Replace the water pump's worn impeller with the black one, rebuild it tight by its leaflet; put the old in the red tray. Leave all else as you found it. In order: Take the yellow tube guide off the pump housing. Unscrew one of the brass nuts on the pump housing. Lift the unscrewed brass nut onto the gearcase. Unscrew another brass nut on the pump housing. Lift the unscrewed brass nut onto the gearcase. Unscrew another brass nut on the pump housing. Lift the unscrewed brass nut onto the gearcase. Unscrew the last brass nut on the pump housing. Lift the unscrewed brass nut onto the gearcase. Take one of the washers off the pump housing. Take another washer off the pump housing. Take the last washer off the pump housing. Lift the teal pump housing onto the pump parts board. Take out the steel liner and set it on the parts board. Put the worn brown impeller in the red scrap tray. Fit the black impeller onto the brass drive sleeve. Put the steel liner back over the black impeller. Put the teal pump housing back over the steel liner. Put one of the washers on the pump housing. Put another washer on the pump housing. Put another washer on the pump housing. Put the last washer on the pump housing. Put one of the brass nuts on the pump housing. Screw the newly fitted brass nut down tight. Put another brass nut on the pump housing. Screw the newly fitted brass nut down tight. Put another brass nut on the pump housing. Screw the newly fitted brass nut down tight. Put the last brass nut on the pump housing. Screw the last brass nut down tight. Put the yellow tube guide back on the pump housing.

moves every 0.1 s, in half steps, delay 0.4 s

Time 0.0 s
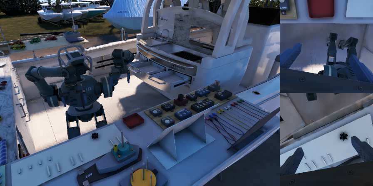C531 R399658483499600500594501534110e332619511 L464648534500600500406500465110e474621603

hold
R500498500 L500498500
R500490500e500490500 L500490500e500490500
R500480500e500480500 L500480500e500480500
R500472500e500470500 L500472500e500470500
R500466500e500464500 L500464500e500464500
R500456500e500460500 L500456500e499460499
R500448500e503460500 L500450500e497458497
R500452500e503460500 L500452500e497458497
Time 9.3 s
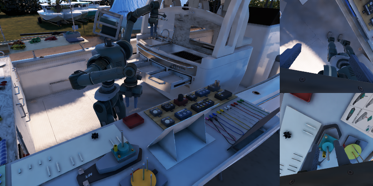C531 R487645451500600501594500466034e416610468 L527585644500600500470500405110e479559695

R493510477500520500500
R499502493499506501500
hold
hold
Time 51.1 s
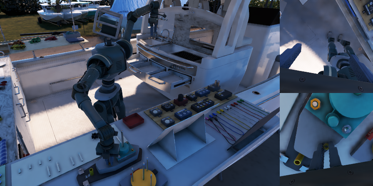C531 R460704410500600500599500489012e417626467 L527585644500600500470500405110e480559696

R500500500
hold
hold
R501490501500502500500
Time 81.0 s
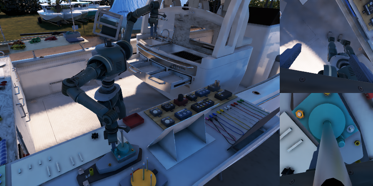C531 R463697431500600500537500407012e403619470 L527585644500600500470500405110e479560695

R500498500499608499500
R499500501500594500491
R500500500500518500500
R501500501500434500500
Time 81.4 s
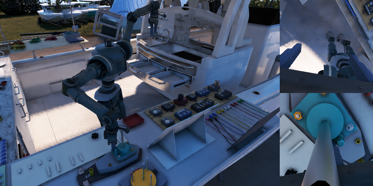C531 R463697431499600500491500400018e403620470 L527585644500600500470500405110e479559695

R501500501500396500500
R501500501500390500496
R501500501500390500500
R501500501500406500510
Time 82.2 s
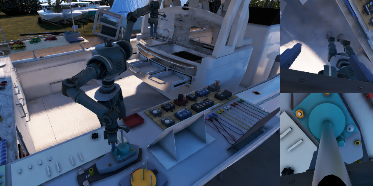C531 R463697431499600500537500407012e403620470 L527585644500600500470500405110e479559695

R500500500500610500500
R499500499500594500491
R500500500500516500500
R501500501500434500500
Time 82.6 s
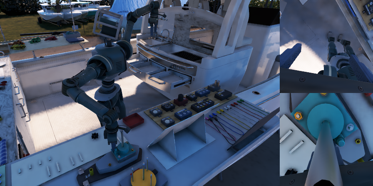C531 R463697431499600500492500400018e403619470 L527585644500600500470500405110e479559695

R501500501500398500500
R501500501500390500496
R501500501500390500500
R501500501500406500510
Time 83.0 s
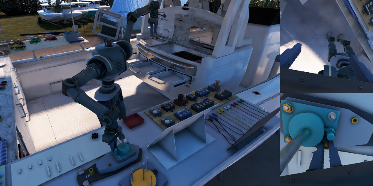C531 R463697431499600500458499409012e403619470 L527585644500600500470500405110e479559695

R501500501500484500506
R500500500501566499500e500508500 Le500498500
R499500499501602499500
R501500499500608500500
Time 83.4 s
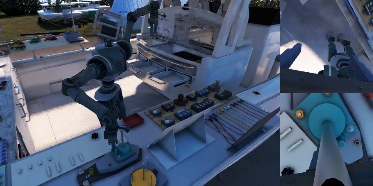C531 R463697431499600499537500407012e403619470 L527585644500600500470500405110e479559695

R499502501501610501500
R500500500500594500491
R499498499500518500500
R500500503500434500500
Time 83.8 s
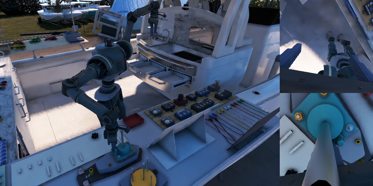C531 R463697431500600500492500400018e403620470 L527585644500600500470500405110e479559695

R500500503500396500500
R501500501500390500496
R500500500500390500500
R500500500500406500510
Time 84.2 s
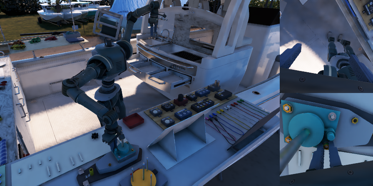C531 R463697431499600500458500409012e403620470 L527585644500600500470500405110e479559695

R500500500500484500506
R500500500500566500500
R500500500500602500500
R500500500500610500500
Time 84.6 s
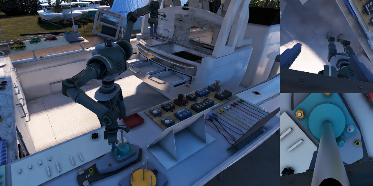C531 R463697431500600500537500407012e403620470 L527585644500600500470500405110e479559695

R500500500500610500500
R500500500500594500491
R500498500500516500500
R501498501500434500500
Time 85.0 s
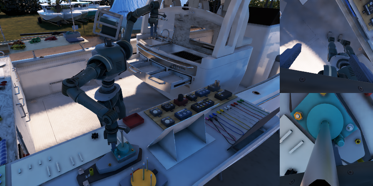C531 R463697431499600500492500400018e403619470 L527585644500600500470500405110e479559695

R501498501500398500500
R501498501500390500494
R501500501500390500500
R500498500500398500500e497506500 Le500498500
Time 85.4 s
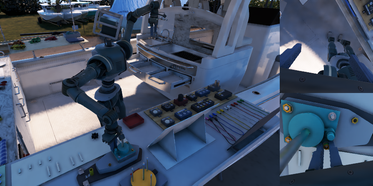C531 R463697431499600500458500409014e403619470 L527585644500600500470500405110e479559695

R500496500500438500500
R500492500500478500500
hold
hold
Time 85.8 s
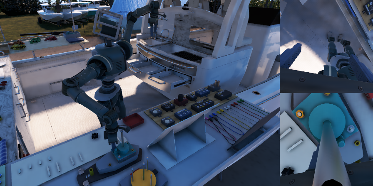C531 R463697431499600500538500407014e403620470 L527585644500600500470500405110e479559695

hold
hold
hold
hold
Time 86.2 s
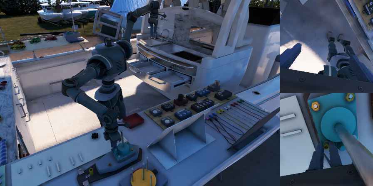C531 R463696431499600500555500416014e402620470 L527585644500600500470500405110e479559695

R500488500500506500500
R496478498500510500500
R484476491500520500500
R470480481500532500500
R461488471500538500500
R459500467500538500500
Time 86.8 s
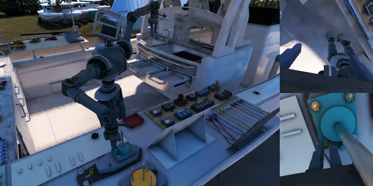C531 R463694431499600500552500415014e402619471 L527585644500600500470500405110e479559695

R465522470500538500500
R473542479500538500500
R484548488500538500500
R488544492500536500500
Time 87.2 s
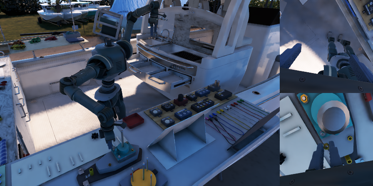C531 R456691426499600500530500405014e399618472 L527585644500600500470500405110e479559695

R495536497500528500500
R497526500499518501500
R499518501
R500512500499502499500
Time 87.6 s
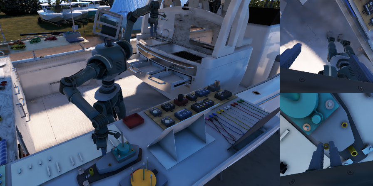C531 R451699422499600500501500400014e400619471 L527585644500600500470500405110e479559695

R500506500
R500502500500500500510
R500502500500500500506
hold
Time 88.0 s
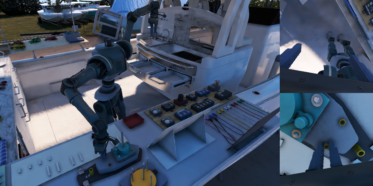C531 R450705422499600500490500401014e402619471 L527585644500600500470500405110e479559695

hold
hold
hold
R500488500500502500500
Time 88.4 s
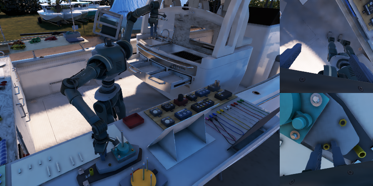C531 R450705422499600499489499401020e402619471 L527585644500600500470500405110e479559695

R501476501500506500500
R507466505500520500500
R512462511500532500500
R521462521500536500500
R528466529500538500500
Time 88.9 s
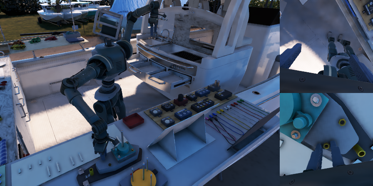C531 R450703422500600499487499401020e401619471 L527585644500600500470500405110e479559695

R532470533500538500500
R532474536501536499500
R535480536503536500500
R538484536501538501500
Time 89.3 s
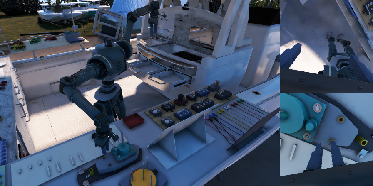C531 R454695426499600499461499408020e399617472 L527585644500600500470500405110e479559695

R540488536500538500500
R542492532500536500500
R547496528500536500500
R548502524500538500500
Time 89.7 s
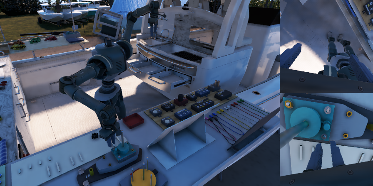C531 R462690434499600500437499422020e400617471 L527585644500600500470500405110e479559695

R547508520501538499500
R543510515501538499500
R534510508500536500500
R525510504500534500500
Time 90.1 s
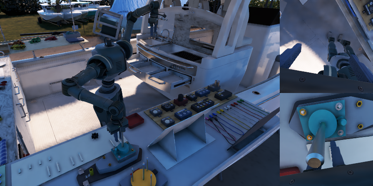C531 R472689441499600500418499443020e404620470 L527585644500600500470500405110e479559695

R514506501500522500500
hold
hold
hold
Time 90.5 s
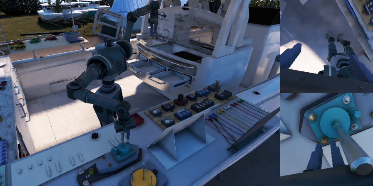C531 R480691443499600500405499468020e410624468 L527585644500600500470500405110e479559695

hold
R500512500500516500500
R499526499500532500500
R499530499500538500500
R499528499500540500500
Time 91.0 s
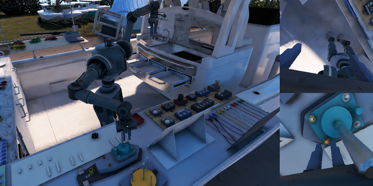C531 R480691443499600500404499471020e411624468 L527585644500600500470500405110e479559695

R500516500500548500500
R500506500500554500500
R500500500500556500500
R500500500500554500500
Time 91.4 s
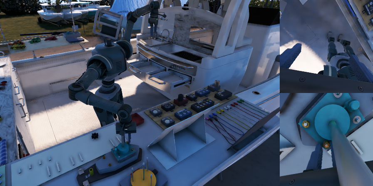C531 R480697443499600500400499498020e412625468 L527585644500600500470500405110e479559695

R500500500500534500500
hold
hold
R500498500500500500480
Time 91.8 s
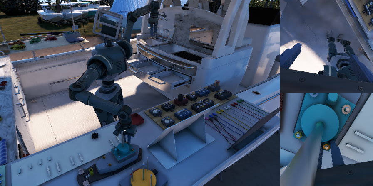C531 R480698443499600500408499539020e412625468 L527585644500600500470500405110e479559695

hold
hold
hold
hold
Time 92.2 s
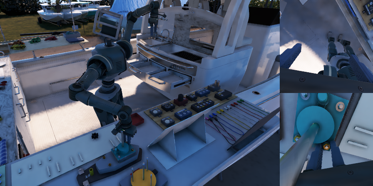C531 R480698443499600500410499544019e412625468 L527585644500600500470500405110e479559695

hold
R501500499500458500500
R501500499500416500500
R500500500499404499500
R500500500499418499510
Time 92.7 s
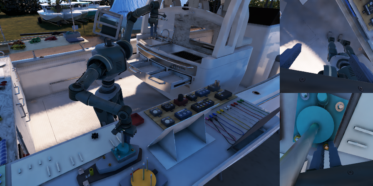C531 R480698443499600500410499544012e412625468 L527585644500600500470500405110e479559695

R500500500500490500506
R500500500500568500500
R500502500500602500500
R500500500500608500500
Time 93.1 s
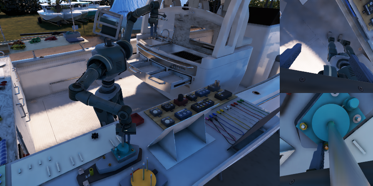C531 R480698443500600500402500482016e412625468 L527585644500600500470500405110e479559695

R500500500500610500500
R500500500500594500482
R500500500500516500500
R501500499500434500500
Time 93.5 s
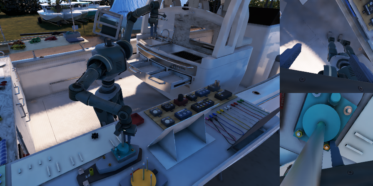C531 R480698443499600500411499545018e412626468 L527585644500600500470500405110e479559695

R501500499500398500500
R500500500500392500500
R500500500500390500500
R500500500500404500510
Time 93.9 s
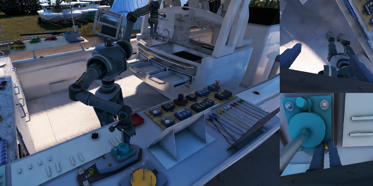C531 R480698443499600500418499558012e412626468 L527585644500600500470500405110e479559695

R500500500500484500506
R500500500500566500500
R500500500500602500500
R500500500500610500500
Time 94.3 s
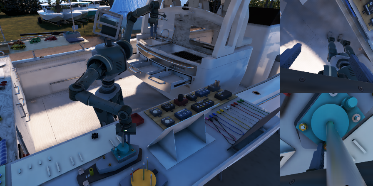C531 R480698443499600500402499482013e412626468 L527585644500600500470500405110e479559695

R500500500500610500500
R500500500500594500482
R500500500500516500500
R501500499500434500500
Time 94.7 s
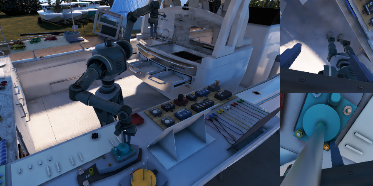C531 R480698443499600500411499545018e412626468 L527585644500600500470500405110e479559695

R501500499500398500500
R500500500500392500500
R500500500500390500500
R500500500500406500510
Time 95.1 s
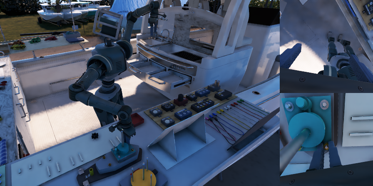C531 R480698443499600500418499558012e412626468 L527585644500600500470500405110e479559695

R500500500500484500506
R500500500500566500500
R500500500500602500500
R500500500500608500500
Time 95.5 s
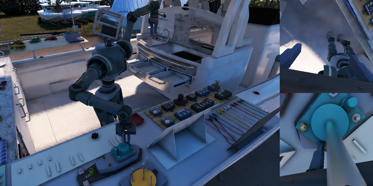C531 R480698443499600500401499483013e412626468 L527585644500600500470500405110e479559695

R500500500500610500500
R500500500500594500491
R500500500500516500500
R501500499500434500500
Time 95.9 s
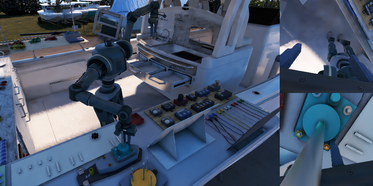C531 R480698443499600500411499545018e412626468 L527585644500600500470500405110e479559695

R501500499500398500500
R500500500500392500496
R500500500500390500500
R500500500500406500510e500494497
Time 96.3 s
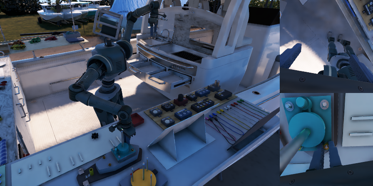C531 R480698443499600500418499558012e412626468 L527585644500600500470500405110e479559695

R500500500500484500506
R500500500500566500500
R500502500500602500500
R500500500499610499500
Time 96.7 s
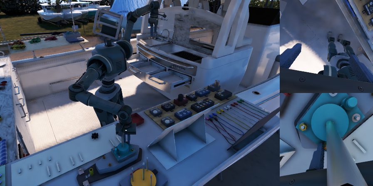C531 R480698443499600500402499483018e412626468 L527585644500600500470500405110e479559696

R500500500499610499500
R500500500501594499491
R500500500501516499500
R501500499500434500500
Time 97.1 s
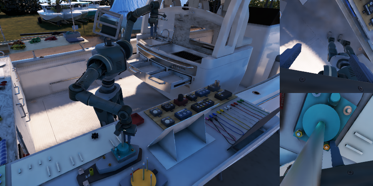C531 R480698443499600499411500545018e412625468 L527585644500600500470500405110e479559696

R501500499499398501500
R500500500500390500496
R500500500500390500500
R500500500500406500510
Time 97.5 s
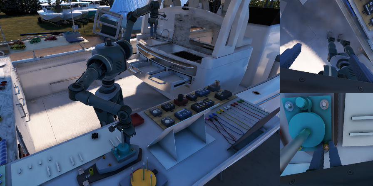C531 R480698443500600500418500558012e412625468 L527585644500600500470500405110e479559696

R500500500500484500506
R500500500500566500500
R500500500500602500500
R500500500500608500500
